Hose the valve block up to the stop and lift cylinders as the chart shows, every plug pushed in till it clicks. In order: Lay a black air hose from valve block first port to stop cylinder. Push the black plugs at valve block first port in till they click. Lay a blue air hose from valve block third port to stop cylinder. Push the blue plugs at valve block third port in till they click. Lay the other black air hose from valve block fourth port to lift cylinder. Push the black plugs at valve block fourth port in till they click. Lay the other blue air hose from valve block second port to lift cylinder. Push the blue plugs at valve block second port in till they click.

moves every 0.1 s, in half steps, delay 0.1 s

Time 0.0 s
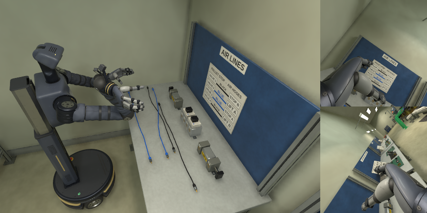C541 R484621413600500505505505400096t515488623i521606624m504606625r487607622l472604602e454694463 L446667527581503441446543428096t515512623i521394624m504394625r487393622l472396602e358724591

hold
Lm500502500
Li498500500m500519499r500511501l500502501
Li496500500m500544485r500542494l502524507
Li495500500m502554462r502563467l506554496
Lm502539457r503549448l507560468
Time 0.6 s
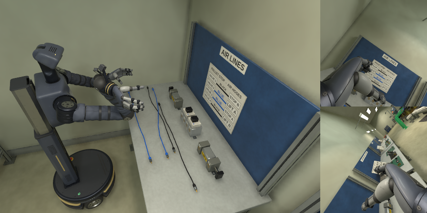C541 R484621413600499505505505400096t515488623i521606624m504606625r487607622l472604602e454694463 L446667527581503441446543428080t515512623i517394624m504440608r488439612l474425609e358724591

Li498500500m502516470l505537455
Ll501510466
Lm500501494
Lm500500496r500500498l500498495
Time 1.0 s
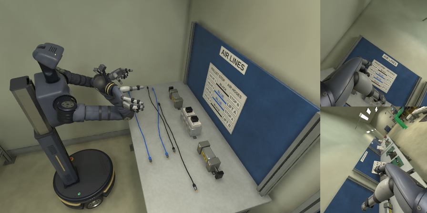C541 R484621413600499505505505400096t515488623i521606624m504606625r487607622l472604602e454694463 L446667527581503441446543428072t515512623i515395624m506456577r490460570l478462563e358724591

Rm500498500 Lr500499496l501499497
Ri498500500m500481499r500489501l500498501
Ri496500500m500456485r500458494l502476507 Lr500500498l500500499
Ri495500500m502446462r502437467l506446496 Lr500500499
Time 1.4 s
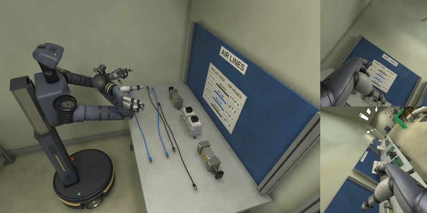C541 R484621413600499505505505400091t515488623i519605624m504582622r487588622l473597606e454694463 L446667527581503441446543428072t515512623i515394624m506456575r490460567l479461560e358724591

Rm502461457r503451448l507440468
Ri498500500m502484470l504463455
Rl501490466
Rm500499494l500500487
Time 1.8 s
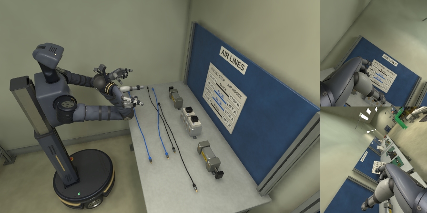C541 R484621413600499505505505400072t515488623i515605624m506544579r490540571l478538566e454694463 L446667527581503441446543428072t515512623i515394624m506456575r490460566l479461560e358724591

Rm500500496r500501495l501500495
R500496500m500500497l501501496 L500496500
R500490500l500501497e500490500 L500490500e500490500
R500480500l500501499e500480500 L500480500e499478499
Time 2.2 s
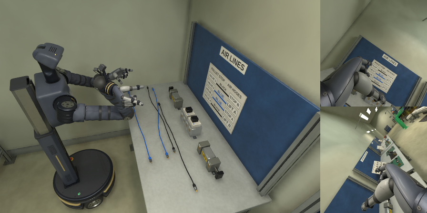C541 R484620413600500505505505400072t515488623i515606624m506544574r490540566l479539560e454692463 L446666527581503441446543428072t515512623i515394624m506456575r490460566l479461560e358723591

R499470499e500470500 L499470499e497468500
R497460500e500460500 L497460500e500462500
R499452501e503452500 L499452501e504456502
R500450500e503450500 L500450500e507454502
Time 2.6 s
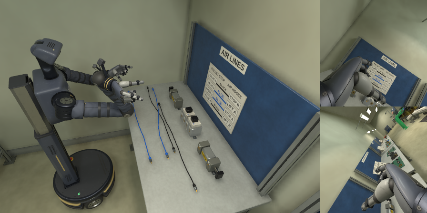C541 R484611413600499505505505400072t515488623i515606624m506544574r490540566l479539560e454684463 L446657527581503441446543428072t515512623i515394624m506456575r490460566l479461560e359715592

R500454500e501454499 L500454500e503458500
R500456500e500456500 L500456500e501458499
R500460500e500460500 L499460499e500460500
R500464500e500464500 L500462500e500462500
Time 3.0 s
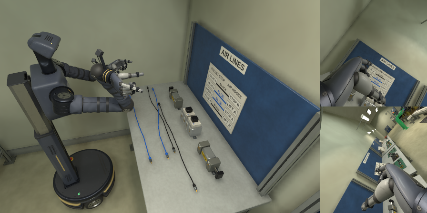C541 R484602413600500505505505400072t515488623i515606624m506544574r490540566l479539560e455674463 L446648527581503441446543428072t515512623i515394624m506456575r490460566l479461560e359706592

R500462500e500462500 L500460500e500462500
R500460500e500460500 L500460500e500460500
R500460500e500462500 L499462499e497460500
R499460501e500460500 L500460500e497460500
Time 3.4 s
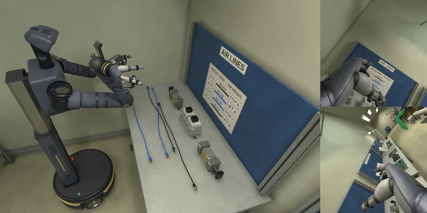C541 R484593413600500505505505400072t515488623i515606624m506544574r490540566l479539560e455666463 L446639527581503441446543428072t515512623i515394624m506456575r490460566l479461560e359697592

R497456500e500458500 L500456500e500458500
R500456500e500456500 L500456500e500456500
R500456500e500456500 L500456500e499456501
R500456500e500456500 L499456501e500456500
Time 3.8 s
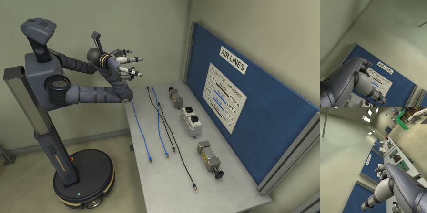C541 R484584413600500505505505400072t515488623i515606624m506544574r490540566l479539560e455656463 L446630527581503441446543428072t515512623i515394624m506456575r490460566l479461560e359688592

R500460500e500460500 L499460501e499460501
R500460500e500460500 L500460500e500460500
R500458500e500458500 L500458500e501458499
R500458500e500460500 L499458499e500460500
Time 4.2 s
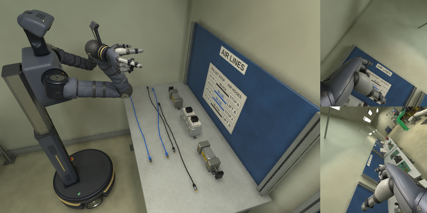C541 R484575413600500505505505400072t515488623i515606624m506544574r490540566l479539560e455648463 L446621527581503441446543428072t515512623i515394624m506456575r490460566l479461560e359679592

R499460499e500460500 L499460499e500460500
R499462499e500462500 L500462500e499462499
R499466501e499466501 L500464500e496464498
R499472501e496474501 L500472500e492468500
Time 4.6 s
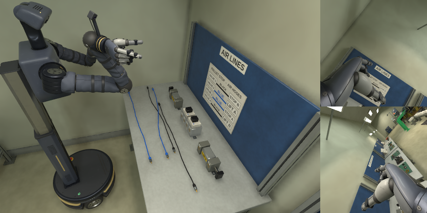C541 R484567413600500505505505400072t515488623i515606624m506544574r490540566l479539560e454639463 L446612527581503441446543428072t515512623i515394624m506456575r490460566l479461560e359670591

R500482500 L500484500e493478501
hold
hold
hold
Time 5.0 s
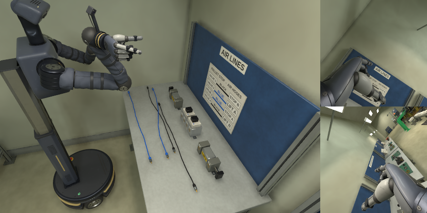C541 R484565413600499505505505400072t515488623i515606624m506544574r490540566l479539560e454638463 L446611527581503441446543428072t515512623i515394624m506456575r490460566l479461560e358668591

hold
hold
B500500499
B500500493
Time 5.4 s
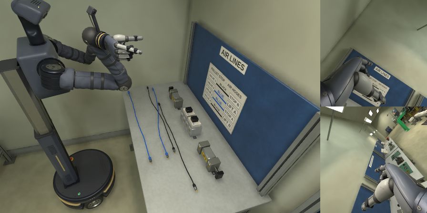C541 R484565413600500505505505400072t515488623i515606624m506544574r490540566l479539560e454637463 L446611527581503441446543428072t515512623i515394624m506456575r490460566l479461560e358668591

B500500483
B500500471
R500500494 B500500460
R499500493 B500500450
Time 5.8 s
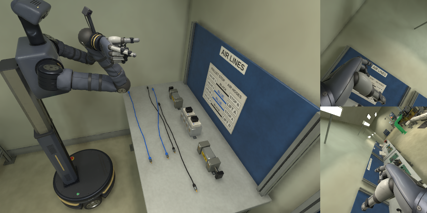C541 R478564401600499497497505400072t515488623i515606624m506544574r490540566l479539560e452637453 L450611518576503435441543432072t515512623i515394624m506456575r490460566l479461560e367668589

L500498494 B500500441
R497500497 B500500434
R497500497 B500500428
L499500499 B500500424
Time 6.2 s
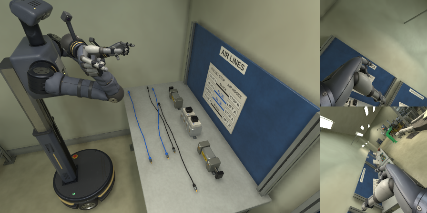C541 R460565374598500478478505403072t515488623i515606624m506544574r490540566l479539560e445637431 L455610495562503422429543445072t515512623i515394624m506456575r490460566l479461560e387668580

B500500422
B500500421
B500500422
B500500425
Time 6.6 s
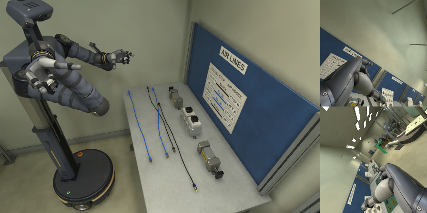C541 R432565347590500456456505410072t515488623i515606624m506544574r490540566l479539560e430637406 L455611465542503409418543463072t515512623i515394624m506456575r490460566l479461560e409668565

B500500429
B500500435
B500500443
B500500453
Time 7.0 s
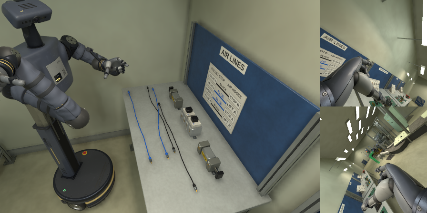C541 R404565330579500439439505421072t515488623i515606624m506544574r490540566l479539560e414637388 L450611442524503403412543480072t515512623i515394624m506456575r490460566l479461560e424668548

R501498504 L501500504 B500500462
B500500473
R503498503 B500500484
R506500503 L501500504 B502500495
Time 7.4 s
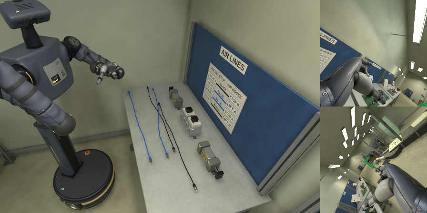C541 R390565325574499433433505426072t515488623i515606624m506544574r490540566l479539560e406637381 L446611432515503401411543488072t515512623i515394624m506456575r490460566l479461560e430668540

B509500500
B520500502
B532500501
L513504496 B542500501
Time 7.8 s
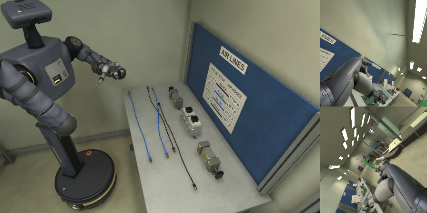C541 R397564324574499433433505426072t515488623i515606624m506544574r490540566l479539560e413637380 L452610431515503401411544487072t515512623i515394624m506456575r490460566l479461560e437668538

R514504495 B551500501
B558500501
B562500501
B564500501
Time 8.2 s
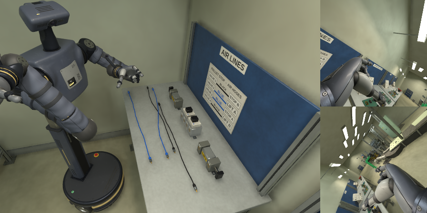C541 R422565317574500433433505426072t515488623i515606624m506544574r490540566l479539560e437637374 L477611425515503401411543487072t515512623i515394624m506456575r490460566l479461560e461668533

B564500501
B561500501
B556500501
B548500501
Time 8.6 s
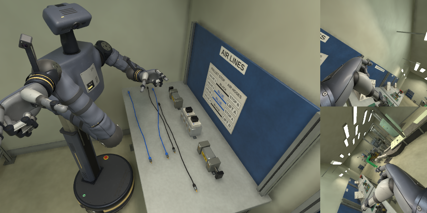C541 R449565311574500433433505426072t515488623i515606624m506544574r490540566l479539560e463637367 L503611418516503401411543487072t515512623i515394624m506456575r490460566l479461560e486668526

B539500501
B528500501
B516500500
B506500502
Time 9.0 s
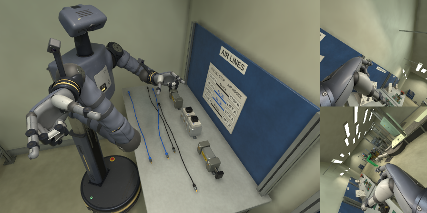C541 R462565308574500433433505426072t515488623i515606624m506544574r490540566l479539560e475637364 L516611415516503401411543487072t515512623i515394624m506456575r490460566l479461560e498668523

B501500511
B499500526
R501498504 B499500541
L505502506 B500500553
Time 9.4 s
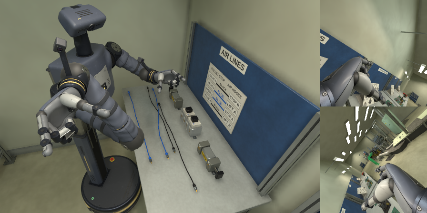C541 R471565312579499438438505421072t515488623i515606624m506544574r490540566l479539560e482637370 L517610423523503403412544481072t515512623i515394624m506456575r490460566l479461560e494668530

L507502507 B500500563
B500500570
R499498501 B500500573
R496498501 B500500572
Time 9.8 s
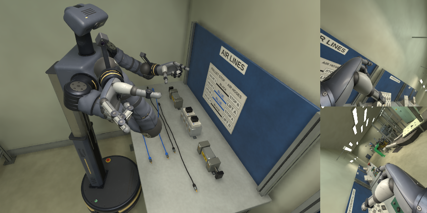C541 R501565330590500455455505411072t515488623i515606624m506544574r490540566l479539560e499637388 L524611448542503409418543463072t515512623i515394624m506456575r490460566l479461560e478668547

L497498500 B500500569
B500500562
B500500551
L500500497 B500500538
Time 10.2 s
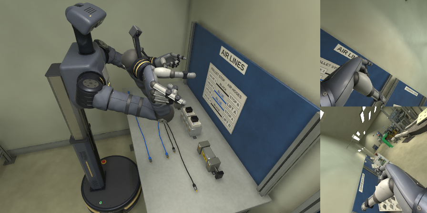C541 R524564351596499473473505404072t515488623i515606624m506544574r490540566l479539560e511638407 L524611471558503419426543449072t515512623i515394624m506456575r490460566l479461560e461668560

R496500496 B500500524
R496500493
R496500493 L499500493
L500500494
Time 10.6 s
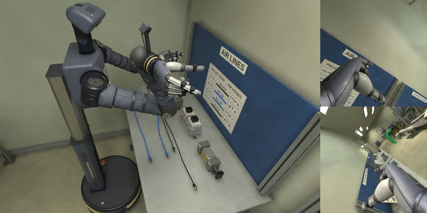C541 R528564356597499477477505403072t515488623i515606624m506544574r490540566l479539560e513637412 L524610476561503421428543446072t515512623i515394624m506456575r490460566l479461560e457668562

hold
hold
hold
hold
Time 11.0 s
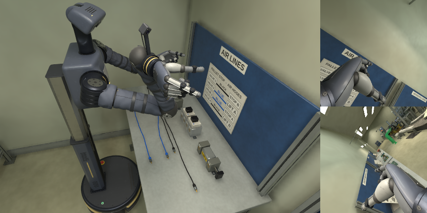C541 R528564355597500477477505403072t515488623i515606624m506544574r490540566l479539560e513637412 L524611476561503421428543446072t515512623i515394624m506456575r490460566l479461560e457668562

hold
hold
hold
R508520500499498501500t500505501i500496501 L508514506506496503500t500495501i500504501
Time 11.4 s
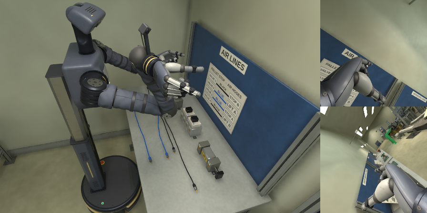C541 R528565355597499477477505403072t515488623i515606624m506544574r490540566l479539560e513637412 L524611475561503421428543446072t515512623i515394624m506456575r490460566l479461560e457668562

R520544498496498504500t500512502i500489502 L514530512511492506500t500488502i500511502
R533570497493496507500t500513501i500488501e471588492 L522544518517488509500t500487501i500512501
R541588495490494509500t500512500i500487500e453612472 L529554520519486512500t500488500i500513500
R543596493490494509500t500510500i500489500e442616478 L529556520519486512500t500490500i500511500
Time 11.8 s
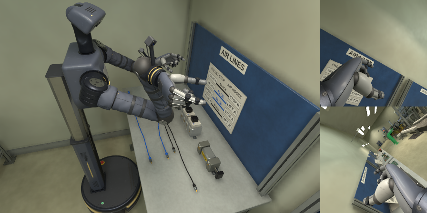C541 R534578355598503480480499402050t515502625i515591625m506544574r490540566l479539560e507654409 L529620479567515427430545445050t515498625i515409625m506456575r490460566l479461560e456667564

R543598493488492511500t500511500i500488500e434608487 L523552517518488511500t500488500i500512500
R540598496487492512500t500513500i500488500e422604471 L518548519518490511500t500487500i500512500
R540596499487492512500t500510500i500488500e415596469 L516544521517490509500t500490500i500512500
R538596498485492513500t500509500i500488500e414582483 L513542520517490509500t500491500i500512500
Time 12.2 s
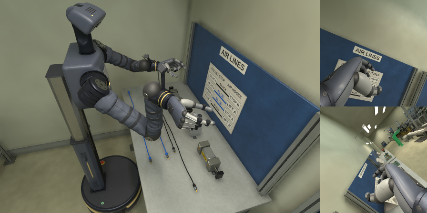C541 R543600354598510485486488402028t515516625i515576625m506544574r490540566l479539560e491677404 L533631484571529436431547445028t515484625i515424626m506456575r490460566l479461560e454667567

R537598499484490515500t500508500i500495500e413570488 L513546518518490511500t500492500i500505500
R537600499482488516500t500509500i500495500e409562475 L513548520519490512500t500491500i500505500
R535600500481488518500t500504499i500493499e411552473 L513548523519492512500t500496499i500507499m500500499
R534600502479488519500t501517495i502478494m500500497r500500498l500500498e416540476 L512550525519492512500t501483495i502522494m500500497r500500497l500500498
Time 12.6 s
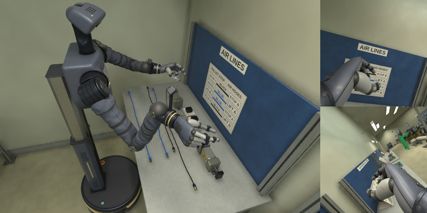C541 R551622354598520491496474403015t515526625i516567625m506544574r490540566l479539560e472690400 L536642488572544446430548447015t515474625i516433625m506456574r490460566l479461560e453665569

R531598504479488522500t500506499i500494499m500500499r500500499l500500499e422530477 L510552526519492512500t500494499i500505499m500500499r500500499l500500499
R528596504478486523500t501517495i502488495m500500498r500500498l500500498 L509554527521490514500t501484496i502512496m500500498r500500498l500500498
R527592505475484523500t499493502i498511503m500500502r500500501l500500501 L506554527521490514500t499507502i498489503m500500502r500500502l500500501
R521586505475484523500 L504554526519492515500e498494510
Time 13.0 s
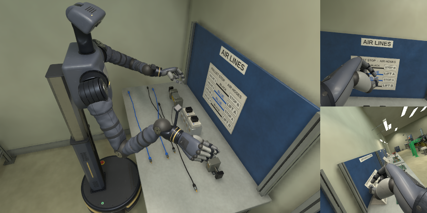C541 R558643355594535496511459410000t516538621i517555622m506544573r490540565l479539558e456696395 L538654495570558458429550449000t516462622i517445623m506456572r490460565l478461558e452665570

R517578506475484523500 L504552526519494515500e498490513
R514572509475484523500t500496501 L503548527519494515500e497492508
R511566509475484523500 L500548527518494514500e495496507
R507560510475486523500i500501500 L497546527518494514500i500499500e495496507
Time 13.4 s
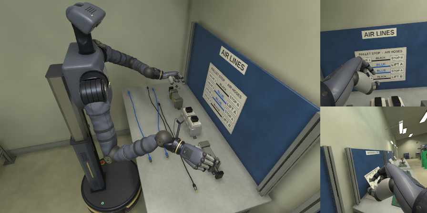C541 R561660357587550499530446421012t515528624i515565625m506544574r490540566l478539559e446695385 L539665501565570470426549453011t515472624i515435625m506456574r490460566l478461559e451663573

R505556512475486523500 L497544527518494514500e497496506
R502552511475484523500 L497542524516496512500e497496506
R501550513476484524500 L496542525516496512500
R498544513476484524500 L495540524516496512500
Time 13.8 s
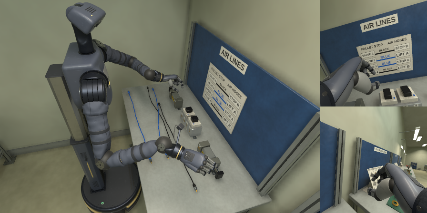C541 R561672359577564497548439436012t515528624i515565625m506544574r490540566l478539559e440692376 L538675507559579482424547456012t515472624i515434625m506456574r490460566l478461559e450663574

R497540514475484523500 L493540522515496513500
R494536514475484523500 L492538524515496513500
R494534514475486523500 L492536524515498513500
R494536514475486523500e494468452 L490536525515498513500
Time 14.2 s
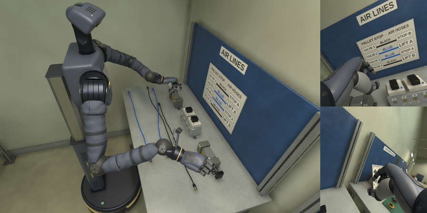C541 R559681362565575492565439455012t515528624i515565625m506544574r490540566l478539559e437687366 L536684512551585493420545460012t515472624i515434625m506456574r490460566l478461559e449663575

R494536514475484523500e497466452 L490538528515496513500
R492536515475484523500e500468459 L489538526516496512500
R494538517476484524500 L489538526516498515500
R494540517476484524500 L486540529516498515500e498492507
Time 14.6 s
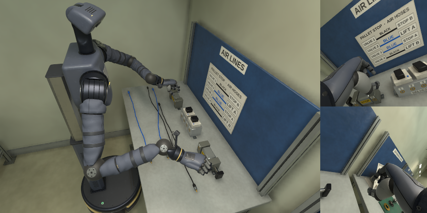C541 R558689365553583484579445474012t515528624i515565625m506544574r490540566l478539559e437680357 L533692518543590504417541463012t515472624i515434625m506456574r490460566l478461559e448663576

R494540517475484523500 L484540530518498516500
R494542517475486523500 L482542530518498516500
R495544515475486523500 L480542532518498519500
R496546517475484523500 L476544536519498521500
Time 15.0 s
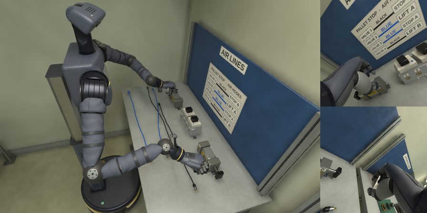C541 R556699368540587472590456493012t515528624i515565625m506544574r490540566l478539559e440675352 L529701526531594517412535467012t515472624i515434625m506456574r490460566l478461559e447662577

R496550517475484523500 L474546537520498522500
R496554517476486524500 L470548538520498522500
R499556517476486524500 L467548541522498524500e497494506
R499558517476484522500 L464548544523500528500
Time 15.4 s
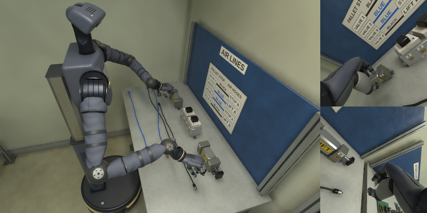C541 R555710371528587460596473510012t515528624i515565625m506544574r490540566l478539559e446673351 L522712535515594532408525470012t515472624i515434625m506456574r490460566l478461559e446662578

R499560517478486520500 L462546548523500528500
R502562517479488519500 L458546546523500528500
R504562516481488518500 L455548546521500529500
R505566514482488516500 L459558541520500528500
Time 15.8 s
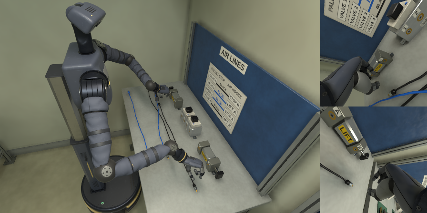C541 R555724374520583448597490522012t515528624i515565625m506544574r490540566l478539559e452675355 L513722545495588547404509473012t515472624i515434625m506456574r490460566l478461559e444662579

R506566513485490513500 L463566537519500524500e499512493
R505550509491494511500 L476558522511500515500e502512490
R504530504494496505500 L491542508504500507500
R503514503499498501500 L497522500
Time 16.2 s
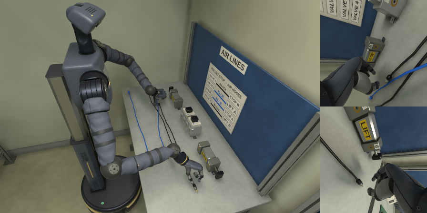C541 R556734376517580443596500528012t515528624i515565625m506544574r490540566l478539559e455678359 L507734551485582555404500474012t515472624i515434625m506456574r490460566l478461559e444664578

hold
hold
hold
R500518503500498500500 L504518504500502500500
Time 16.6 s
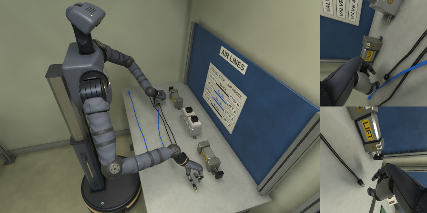C541 R556735376517580443596500528012t515528624i515565625m506544574r490540566l478539559e455678360 L507735551485582555404500474012t515472624i515434625m506456574r490460566l478461559e444665577

R498538504 L505538509501504499500
R498546504500498500500 L507548507
R500544503500498500500 L508546503
R500532500 L511532503
